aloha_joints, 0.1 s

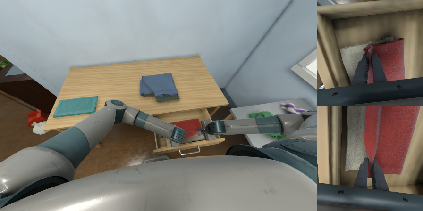R joints 34 68 -95 124 -162 57 -9, 341 -365 723, 24 0 -97, 97 1 24, 11. L joints 54 -6 -117 99 38 -84 31, 339 -135 724, 25 0 -97, 97 1 25, 11. Torso joints 813. Base. Head -9 57. Camera 123 -14 1524, 53 -8 -84, -15 -99 0
[0.949, -0.109, -2.044, 1.727, 0.657, -1.469, 0.543, 0.09, 0.598, 1.181, -1.658, 2.157, -2.819, 0.992, -0.155, 0.09, 0.813, 0.000, 0.000, 0.000, -0.151, 1.001]

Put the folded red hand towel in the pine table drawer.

[0.949, -0.107, -2.034, 1.724, 0.685, -1.462, 0.529, 0.05, 0.611, 1.179, -1.662, 2.158, -2.777, 1.002, -0.176, 0.05, 0.813, 0.000, 0.000, 0.000, -0.151, 1.000]
